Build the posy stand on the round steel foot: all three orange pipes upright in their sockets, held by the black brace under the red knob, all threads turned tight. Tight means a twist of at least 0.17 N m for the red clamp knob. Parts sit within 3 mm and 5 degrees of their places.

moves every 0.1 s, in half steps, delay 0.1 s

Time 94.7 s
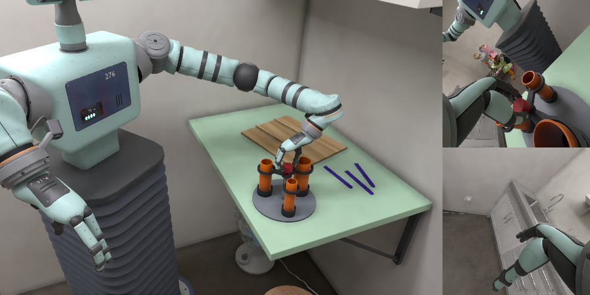C532 R452589333500600501584500445080t513490603i518589604m503590605e360563338 L550645457498600499594502535024t512479604i520442605m505442605e520596512

L497496502500492500500t500501500i500499500m500499500
L497496502500484500500t500501500m500499500
L497498502500464500500t500501500i500498500m500498500
L497498502500444500500t501502500i500497500m500497500
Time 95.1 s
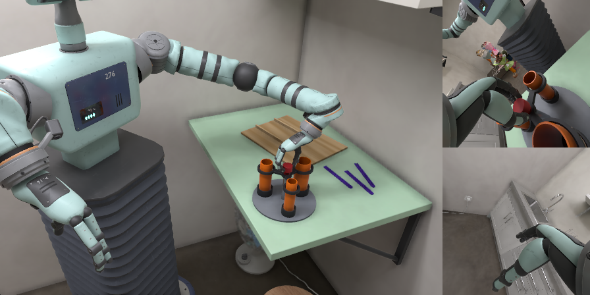C532 R452589333500600501584500445080t513490603i518589604m503590605e360563338 L549645457499600499589502545028t512481605i520441605m505441606e520597516

L498498504501424502500t501503500m500497500
L500496503501410502500i500499500
L500496503500404500500i500499500m500498500
L498498501500404500500
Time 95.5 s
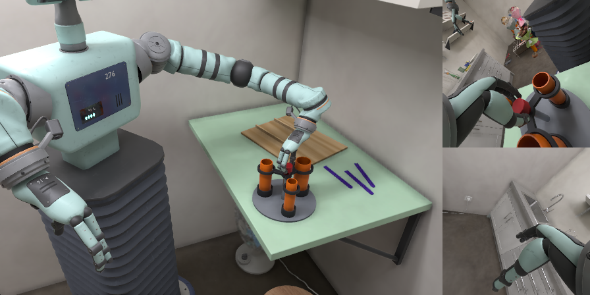C532 R452589333500600501584500445080t513490603i518589604m503590605e360563338 L549645457499600500548501588033t512484605i520438605m505438606e515598533

L498498501500404500500i500499500
L498498501498404501500
L498498501498404501500
L497496500500404500500
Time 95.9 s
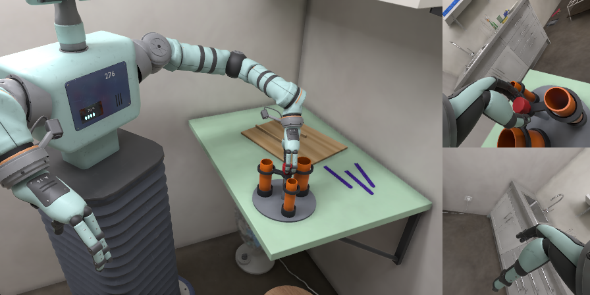C532 R452589333500600501584500445080t513490603i518589604m503590605e360563338 L550646458499600500477500597035t512484605i520437605m505437606e512594545

L496496501500404500500
L498496501500404500500
L500496500500404500500
L500496500500404500500
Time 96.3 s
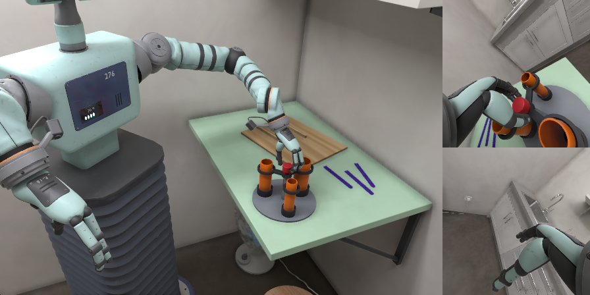C532 R452589333500600501584500445080t513490603i518589604m503590605e360563338 L549645457498600499418499557035t512484605i520437605m505437606e512596542

L501498502501402502500
L501498502503410500500
L498496501504444499500
L498496501
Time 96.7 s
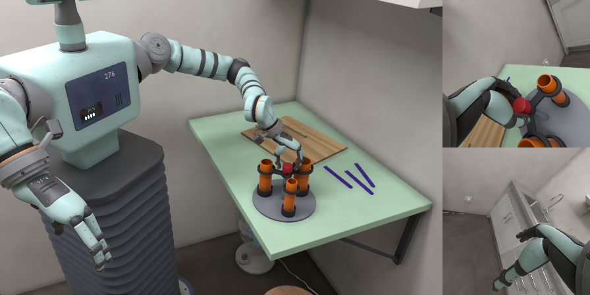C532 R452589333500600501584500445080t513490603i518589604m503590605e360563338 L549645457499600498400499494035t513484605i520437605m505437606e515601531

hold
L498498504500500500500
Lt500497500i500502501m501504500
L500498503500502500500t500495500i500504501m501506500
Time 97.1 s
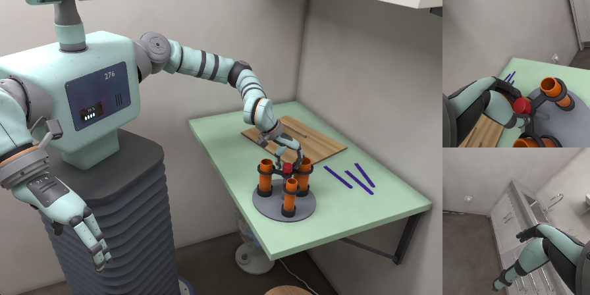C532 R452589333500600501584500445080t513490603i518589604m503590605e360563338 L549645457499600499401499490035t513484605i520437605m505437606e515601530

L498498501500504500500t500495500i500505500
L498498501500506500500t500495500i500507500m500506500
L498496501500514500500t500499500i500503500m500502500
L498496501500536500500t501495499i500504499m500503499
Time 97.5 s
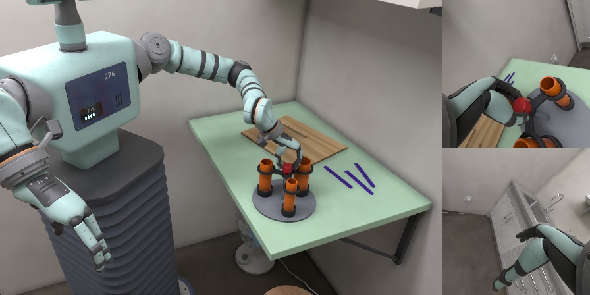C532 R452589333500600501584500445080t513490603i518589604m503590605e360563338 L549645457499600499400499494026t512481605i520442606m506442606e515600531

L498498501499556498500t501490497i499506498m499505497
L497498502497574500500t501487497i499507498m499506497
L497498502498590501500
L498496501499596498500i499508498m500507498
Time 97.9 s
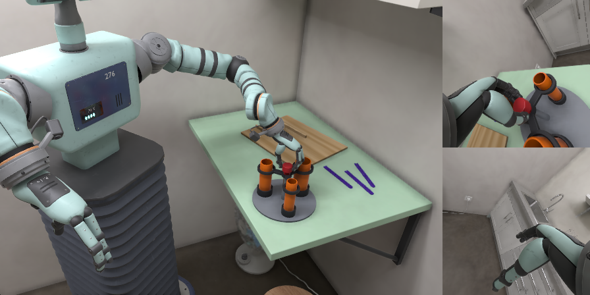C532 R452589333500600501584500445080t513490603i518589604m503590605e360563338 L549645457499600499405499532024t513479604i520442606m505443605e513598539

L497496502497596500500
L497498502497596500500
L496498501497596500500
L496496501497596500500t497489497
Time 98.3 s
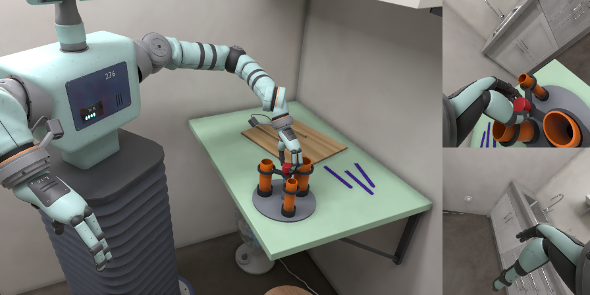C532 R452589333500600501584500445080t513490603i518589604m503590605e360563338 L550646457499600500459500591024t516478604i520441606m505443605e512592545

L496496501497596500500
L496498501499598498500t493489497i500510498m501505498
L496496501499592498500t491489497
L496496501499556498500
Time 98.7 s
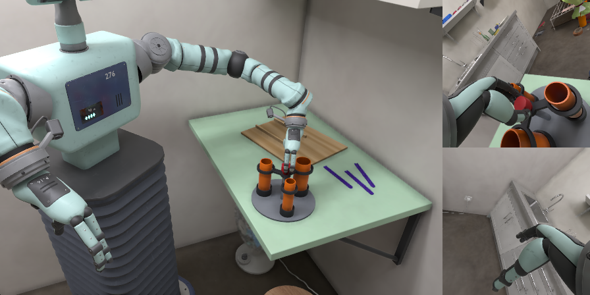C532 R452589333500600501584500445080t513490603i518589604m503590605e360563338 L550646457499600499529501596023t518478604i520440606m505445605e515596535

L496496501500520500500t493490497m501502499
hold
Lt500492498i499510497
Lt501492498
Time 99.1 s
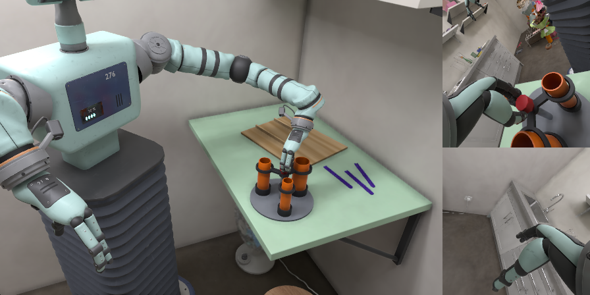C532 R452589333500600501584500445080t513490603i518589604m503590605e360563338 L550646457498600499545502589019t510476603i520441606m506448604e516597532

Lt502492498
Lt502493498i499508498
Lt500497499i500503499
L497496502500498500500t499500500i500499500
L497496502500494500500t499501500i500499500m500498500
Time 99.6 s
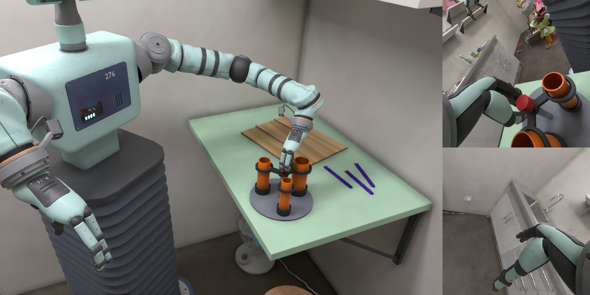C532 R452589333500600501584500445080t513490603i518589604m503590605e360563338 L549646457498600499545502589020t510476604i520441605m506448604e516597533

L498496501500488500500t500502500i500498500m500497500
L498496501500468500500t500502500i500498500m500497500
L498498501500448500500t500504500i500496500m500495500
L498498501502428499500t502506500i500497500m500493501
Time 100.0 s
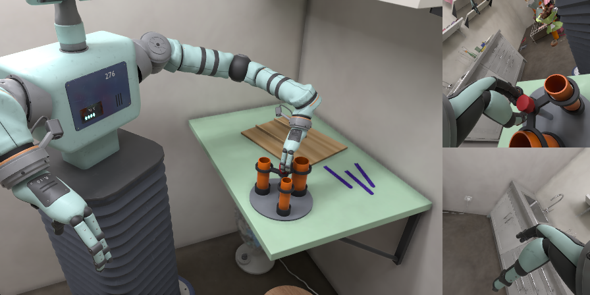C532 R452589333500600501584500445080t513490603i518589604m503590605e360563338 L549645457498600499527501596024t510479604i520439606m506445604e514596538

L498498504503412500500t503506501m500493501
L497496502500406500500e488478537
L496496501498406501500t502501501
L497496500498406501500t501500500
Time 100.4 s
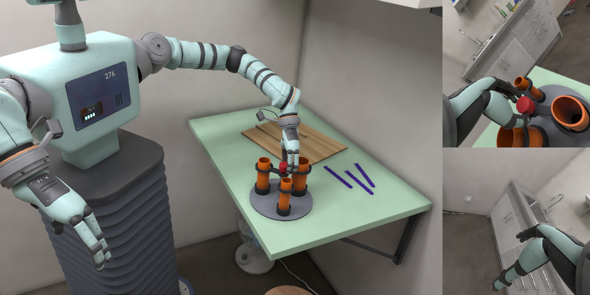C532 R452589333500600501584500445080t513490603i518589604m503590605e360563338 L549646458499600500462500593036t512485605i520436606m506438605e512591546

L500498500500404500500
L502498499501402502500t502498500
L502496499503402500500
L500496497502404499500t504496500
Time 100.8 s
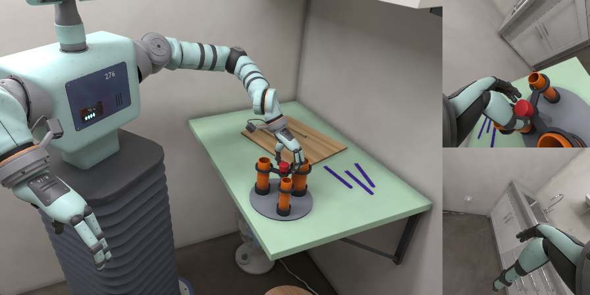C532 R452589334500600500584500445080t513490603i518589604m503590605e360563338 L549646458497600498410498544038t510488605i520436606m506437605e514595540

L499496498502406499500
L500496500504436499500t505494500
L502496499504474499500
Lt503494499
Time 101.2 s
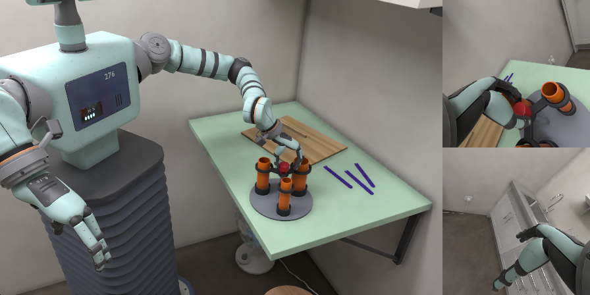C532 R452589333500600501584500445080t513490603i518589604m503590605e360563338 L549645457499600498400499491038t512487605i520436606m506437605e516599530

Lt503493499
hold
L498498504
L495498506
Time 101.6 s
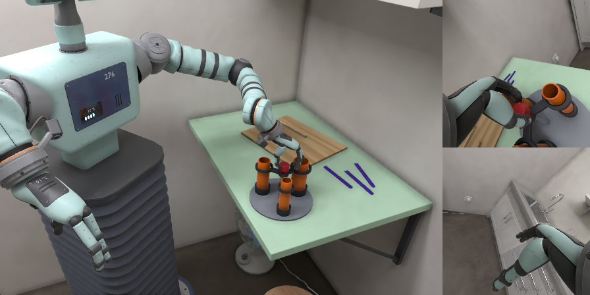C532 R451589333500600501584500445080t513490603i518589604m503590605e360563338 L549645457499600499401499489036t514486605i520436606m506437605e516599530

L492498506t500494499
L492498506
Lt498496500
L498496504t498498500
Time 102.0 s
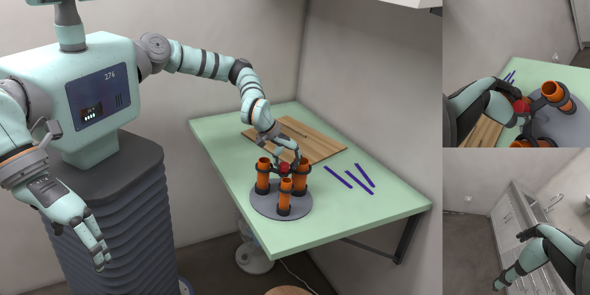C532 R452589333500600501584500445080t513490603i518589604m503590605e360563338 L548646458499600499401499489032t516482604i520436606m506437605e516599531

Lt497499500
hold
Lt497499500i500502500m500501501
Lt498501500i500506500m500504501
L500498503500502500500
L500498503500506500500i500506500m500505500
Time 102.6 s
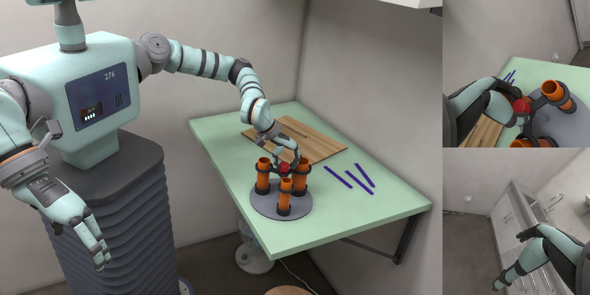C532 R452589333500600501584500445080t513490603i518589604m503590605e360563338 L548645458499600499401499490030t513482604i520440606m506439606e516599531

L500498503500510500500i500506500m500506500
L497498502497520500500i500506500m500506500
L497500502497532500500m500501500
L497504502500556500500t500491499i499504499m499504498
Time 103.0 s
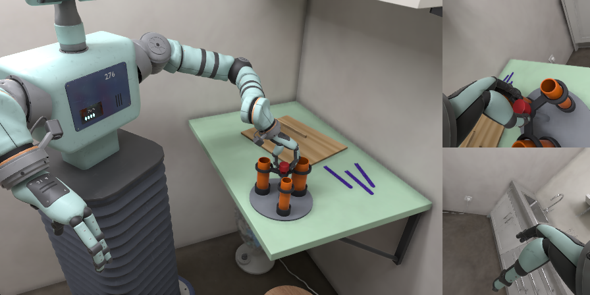C532 R452589333500600501584500445080t513490603i518589604m503590605e360563338 L548646458499600499400499502027t513483604i521445606m506444606e515598535

L497504502500584500500t501481496i498508497m499508496
L497502502497598500500t502473492i498513495m499512495
L497502502497598500500t500475492i498514495m500511496
L497500500497578500500t496477492i498515495
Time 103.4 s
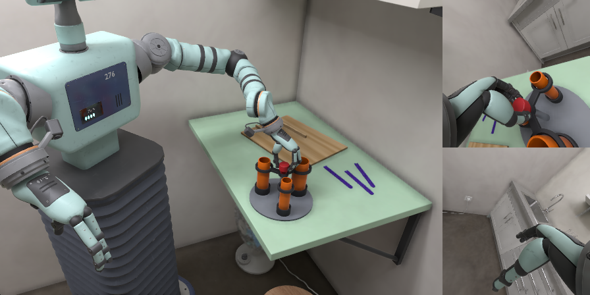C532 R452589333500600501584500445080t513490603i518589604m503590605e360563338 L548646458499600499420499560022t520479604i520443606m504446605e512593546

L499500498497550500500t491478492i498516494m501509496
L496500498499526498500t487478492
hold
Lt484478492i499515495m501507497
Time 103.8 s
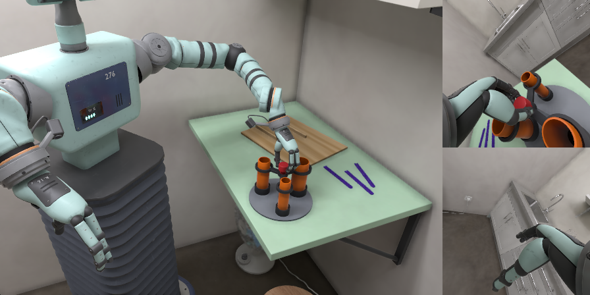C532 R452589333500600501584500445080t513490603i518589604m503590605e360563338 L548646458500600499442501582021t524479604i519444605m504448604e511591547

Lt483478492
Lt482477492
Lt490484496i499510497m500504498
Lt498496499i500502499m500501499
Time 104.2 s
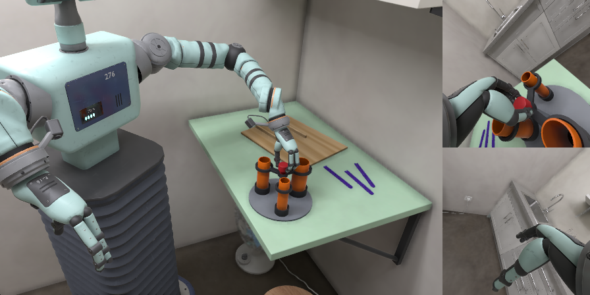C532 R452589333500600501584500445080t513490603i518589604m503590605e360563338 L548646458500600499442501582021t523479604i519444605m504447604e511591547

L498500501t501500500i500499500m500499500
Lt501502500i500499500
Lt499502500i500499500m500498500
Lt499503500i500498500m500497500
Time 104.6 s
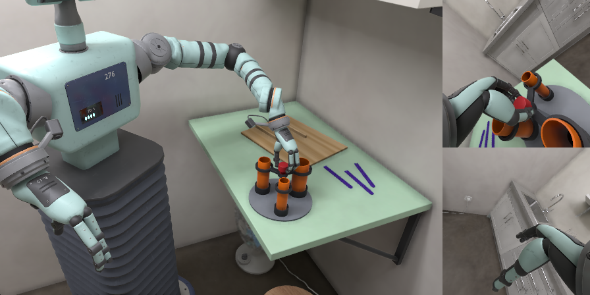C532 R452589333500600501584500445080t513490603i518589604m503590605e360563338 L548647458499600499443501582024t525481604i519442605m504447604e511591547

Lt499503500i500496500m500495500
Lt499503500i500497500
Lt495501501m500496501
Lt492499501m501497501
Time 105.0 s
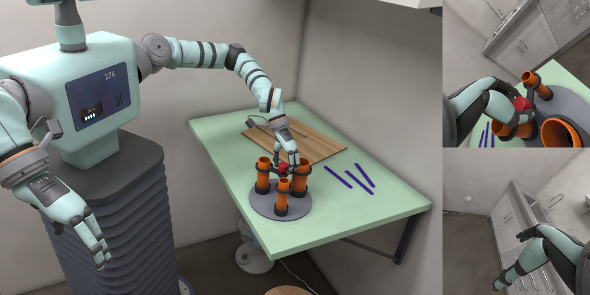C532 R452589333500600501584500445080t513490603i518589604m503590605e360563338 L548647458499600499443501582031t524484604i519438605m504442604e511591547

Lt491499501m501497501
Lt493499500
hold
hold
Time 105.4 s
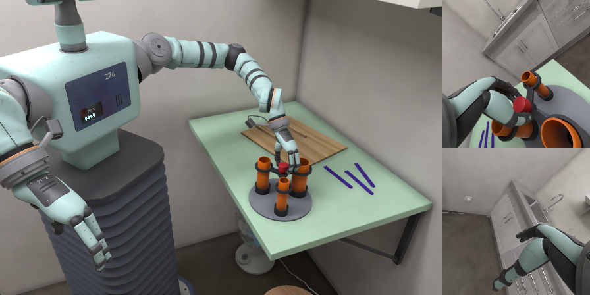C532 R452589333500600501584500445080t513490603i518589604m503590605e360563338 L548647458499600499443501582032t515483605i519438605m505439605e511591547

hold
L497498502
L496498501
hold
hold
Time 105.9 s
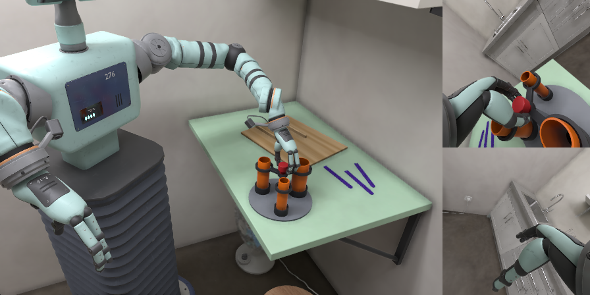C532 R452589333500600501584500445080t513490603i518589604m503590605e360563338 L547647458499600499443501582032t514483604i519438605m505439605e511591547

L498478501t499501500i500499500m500499500
L498458504500496500500t499506500i500493500m500493500
L494446505500486500500t499507500
L489440506500474500500
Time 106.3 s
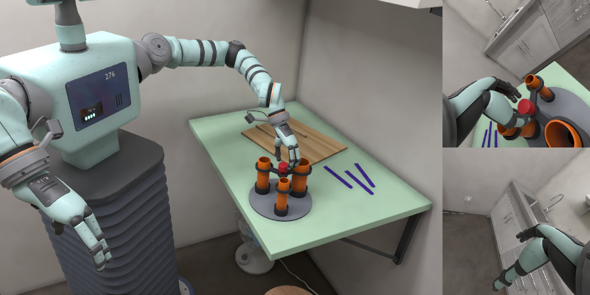C532 R452589333500600501584500445080t513490603i518589604m503590605e360563338 L547640458499600499439501579041t513487604i520433605m505434606e511587548

L486440508500470500500
L482444509500470500500t500501500
L482452509500474500500
L486460508500478500500
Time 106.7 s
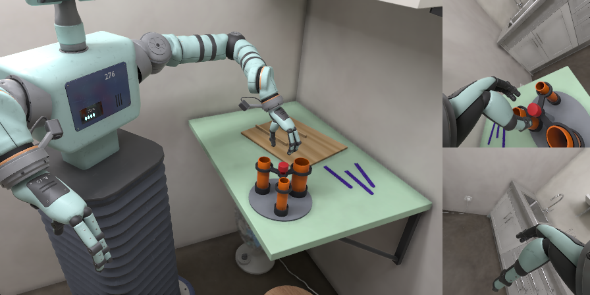C532 R452589333500600501584500445080t513490603i518589604m503590605e360563338 L544628460500600499423501564046t512490604i520432605m505432605e512580549

L489468506501486502500
L491476504501494502500
L494486505500498500500
hold
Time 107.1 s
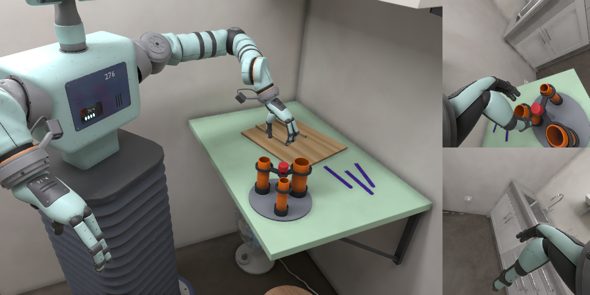C532 R452589333500600501584500445080t513490603i518589604m503590605e360563338 L542623461500600499419500558046t512490604i520432605m505432605e512577549

hold
hold
hold
hold
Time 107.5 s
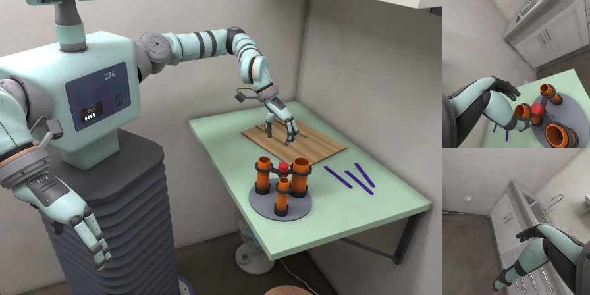C532 R452589333500600501584500445080t513490603i518589604m503590605e360563338 L542623461499600499419500558046t512490604i520432605m505432605e512577549

hold
hold
hold
hold
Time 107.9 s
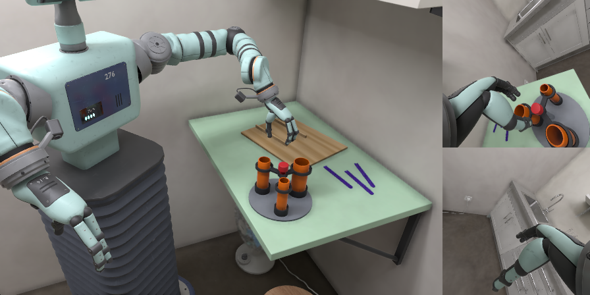C532 R452589333500600501584500445080t513490603i518589604m503590605e360563338 L542623461499600499419500559046t512490604i520432605m505432605e512577549

done
